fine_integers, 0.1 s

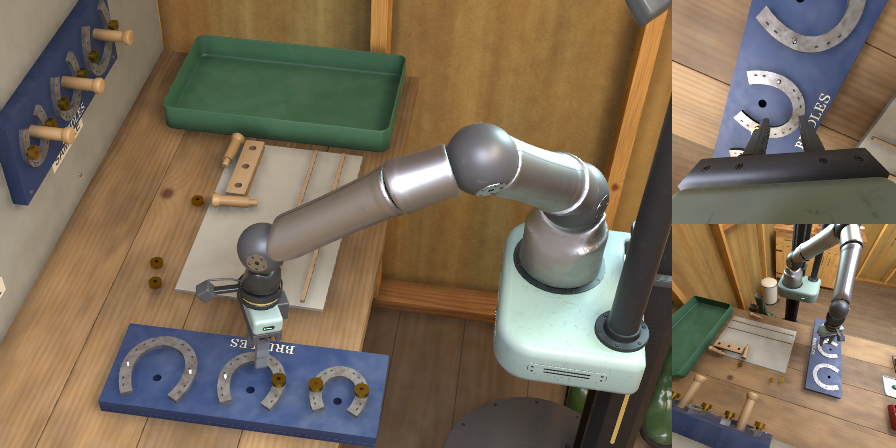R 525 307 78, 7 9 -99, 48 -88 -4, 40. Base. Camera 193 1322 1373, 14 -71 -69, -98 -19 0
52495,30661,7774,-29744,-7569,-1453,4049,0,0,0

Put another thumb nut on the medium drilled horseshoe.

56493,27695,7860,-28751,-8400,-2860,4049,-3,-3,0
